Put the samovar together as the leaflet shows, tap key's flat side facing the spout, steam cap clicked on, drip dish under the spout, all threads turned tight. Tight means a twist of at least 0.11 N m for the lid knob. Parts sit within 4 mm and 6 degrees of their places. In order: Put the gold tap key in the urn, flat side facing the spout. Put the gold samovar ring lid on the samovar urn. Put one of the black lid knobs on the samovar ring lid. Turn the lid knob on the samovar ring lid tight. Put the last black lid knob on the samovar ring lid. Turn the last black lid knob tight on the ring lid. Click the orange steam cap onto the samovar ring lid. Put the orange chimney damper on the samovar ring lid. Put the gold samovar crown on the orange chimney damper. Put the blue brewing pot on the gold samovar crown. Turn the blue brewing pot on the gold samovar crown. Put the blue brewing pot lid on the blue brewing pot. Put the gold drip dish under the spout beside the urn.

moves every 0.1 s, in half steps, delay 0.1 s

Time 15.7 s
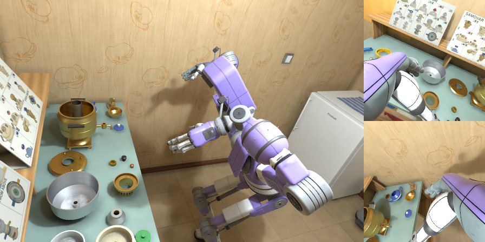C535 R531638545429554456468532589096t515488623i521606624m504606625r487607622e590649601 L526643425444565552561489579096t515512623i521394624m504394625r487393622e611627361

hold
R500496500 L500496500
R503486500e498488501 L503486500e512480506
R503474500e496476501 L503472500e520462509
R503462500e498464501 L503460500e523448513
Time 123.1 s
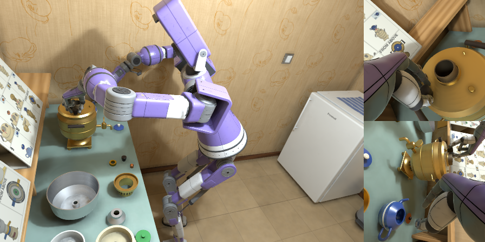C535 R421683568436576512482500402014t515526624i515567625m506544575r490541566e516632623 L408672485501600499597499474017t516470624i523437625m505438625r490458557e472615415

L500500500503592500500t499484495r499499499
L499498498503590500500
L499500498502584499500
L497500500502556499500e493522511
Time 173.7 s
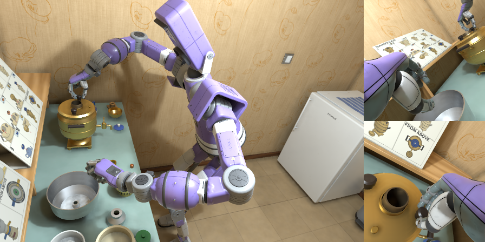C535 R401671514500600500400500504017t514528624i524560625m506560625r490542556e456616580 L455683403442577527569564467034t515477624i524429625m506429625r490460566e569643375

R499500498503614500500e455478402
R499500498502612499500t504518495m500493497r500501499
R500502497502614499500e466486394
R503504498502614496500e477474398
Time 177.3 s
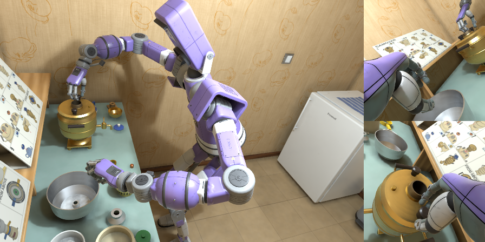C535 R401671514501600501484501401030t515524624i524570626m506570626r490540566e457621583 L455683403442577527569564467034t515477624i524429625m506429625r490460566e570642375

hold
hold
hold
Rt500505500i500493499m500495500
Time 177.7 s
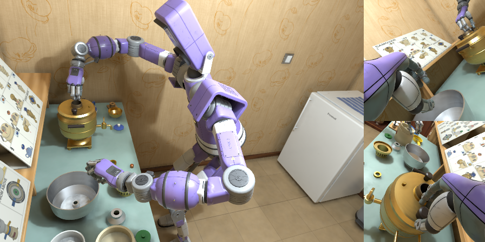C535 R401671514500600500504500400030t515524624i524570626m506569625r490540566e456622581 L455683403442577527569564467034t515477624i524429625m506429625r490460566e570642375

R500500500
Rt500505500i500493500m500495500
Rt500505500i500495500m500495500
Rt500499500i500495500m500499500
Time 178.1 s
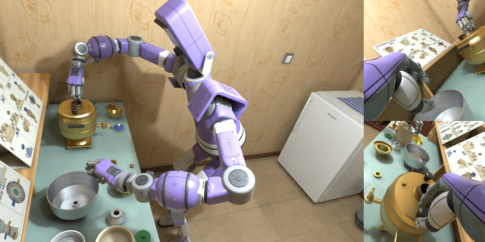C535 R401672514500600500504500400021t515528625i524563625m506565626r490540566e456622581 L455683403442577527569564468034t515477624i524429625m506429625r490460566e570642375

Rt500501499i500498499m500498499
Rt500508498i499497499m500496498
Rt501515496i499495498m500493497r500500497
hold
Rr500500497
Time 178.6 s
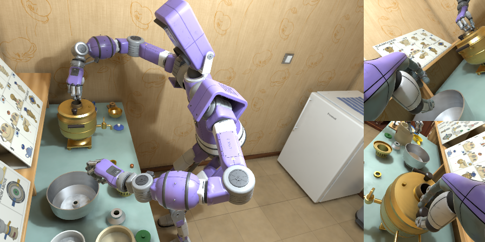C535 R401672514500600500504500400018t515530624i524561625m506564625r490540564e456622581 L455683403442577527569564468034t515477624i524429625m506429625r490460566e569642375

R500500500500512500500t501512497r500500497
R500500500500532500500
R500500500500556500500r500500497
R500500500500576500500
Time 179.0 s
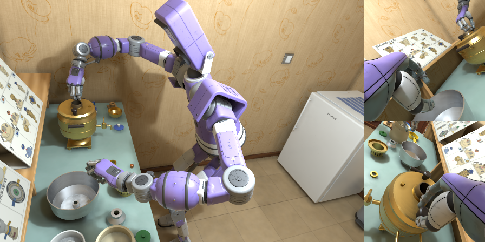C535 R401672514500600500489500401017t515530624i524561625m506564625r490540561e459621585 L455683403442577527569564468034t515477624i524429625m506429625r490460566e570642375

R500500500500586500500t501513496i499494498m499493497r500501497
R500500500500588500500t501515496i499493498m499492497
R500500500498588501500t502516495i498492497m500491496r500501498e510476513
R500500500498590501500t502516495r500501498e502488499 Le500500500
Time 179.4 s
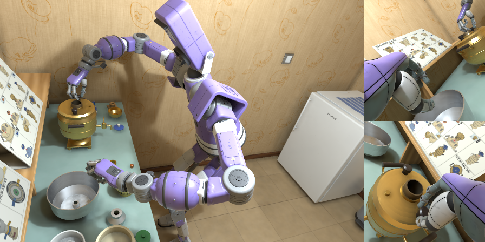C535 R401672514500600501435501424017t515531624i524561625m506564625r490541557e463618590 L455683403442577527569564468034t515477624i524429625m506429625r490460566e570643375

R500500500500596500500
R500500500500602500500r500501499
R498500501500608500500
R498500501500610500500
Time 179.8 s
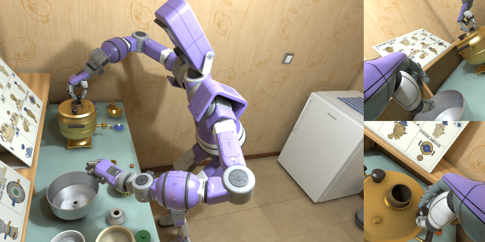C535 R401672513500600500402501482017t515531624i524561625m507564625r490543556e458617584 L455683403442577527569564468034t515477624i524429625m506429625r490460566e570643375

R498500501500614500500e454486417
R498500501501612502500e458480408
R498500501501612502500
R501500502502612499500e468494402
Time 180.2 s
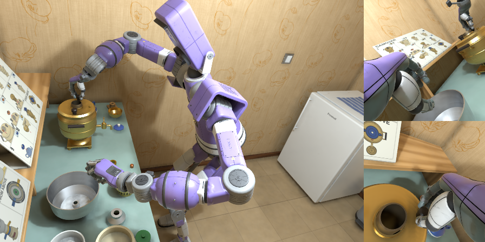C535 R401672513500600500419500558017t516530624i524561625m507564625r490543556e449614566 L455683403442577527569564468034t515477624i524429625m506429625r490460566e569643375

R501500502502614499500e477472398
R501500502502614499500e486458396
R501500502501610502500e495468404 Le500500500
R500500500501598502500
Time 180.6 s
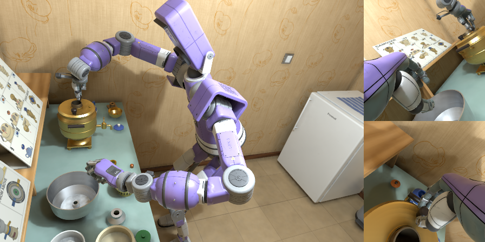C535 R401672514501600500487500599017t515530624i524561625m507564625r490543556e446608546 L455682403442577527569564468034t515477624i524429625m506429625r490460566e569642375

R500498500501556502500
R500498500500522500500
hold
R500500500
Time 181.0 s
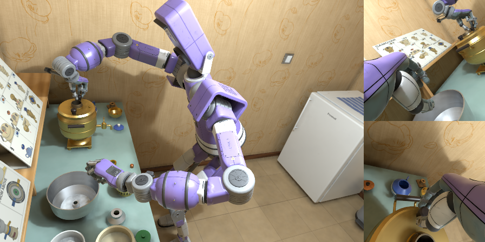C535 R401672514500600500523500597017t515530624i524561625m507564625r490543556e446610541 L455683403442577527569564468034t515477624i524429625m506429625r490460566e569642375

R500500500500498500500t501511497i499495499m499494498
Rt500503500i500499500m500498500
R498500501500498500500t500499500i500501500m500501500
R500500500500496500500t500499500i500501500m501501500
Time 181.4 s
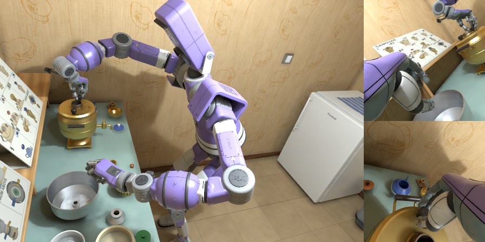C535 R401672514500600500522500598019t515529625i524562625m507565626r490543556e446610541 L455683403442577527569564468034t515477624i524429625m506429625r490460566e569642375

R500500500500484500500t500498499i500502499m500502499
R499500498500448500500t500498500i500503500m500502500e507476528
R500500500500414500500t500496500i500504500m500504500
R500498500500398500500i500505500m500503500r500499502
